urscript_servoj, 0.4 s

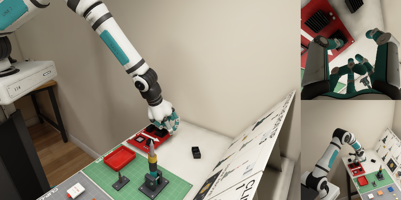R joints 0 53 94 32 16 4, 698 35 875, 33 15 -93, 79 -58 19, 41, tips 0 -45 145, 66 -21 147, 12 16 146, -12 16 146, 20 7 93. Torso joints 781. Base. Camera 692 -627 1324, -9 90 -42, 100 8 -5
servoj([0.0052, 0.9292, 1.6402, 0.5641, 0.2805, 0.0771])
rq_move(189)
set_thumb([0.000, -0.045, 0.145])
set_index([0.066, -0.021, 0.147])
set_middle([0.012, 0.016, 0.146])
set_ring([-0.012, 0.016, 0.146])
set_little([0.020, 0.007, 0.093])
set_torso([0.781])
set_base([0.000, 0.000, 0.0000])

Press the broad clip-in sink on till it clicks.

servoj([-0.0017, 0.8905, 1.6799, 0.5409, 0.2517, 0.0997])
rq_move(186)
set_thumb([0.000, -0.048, 0.147])
set_middle([0.012, 0.017, 0.147])
set_torso([0.780])
set_base([0.000, 0.000, -0.0002])
